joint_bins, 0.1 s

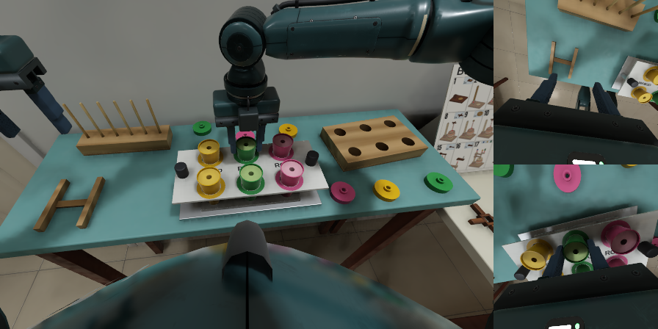R joints 103 14 -100 93 103 -83 71, 431 2 93, 0 0 -100, 12 -99 0, 43. L joints 123 72 -101 115 108 -104 51, 369 329 197, 0 1 -100, 12 -99 -1, 68. Torso joints 355. Base. Head 0 50. Camera 106 0 418, 64 0 -77, 0 -100 0

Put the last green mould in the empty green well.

128 128 128 128 128 128 128 158 128 128 128 128 128 128 128 158 128 128 128 128 128 128
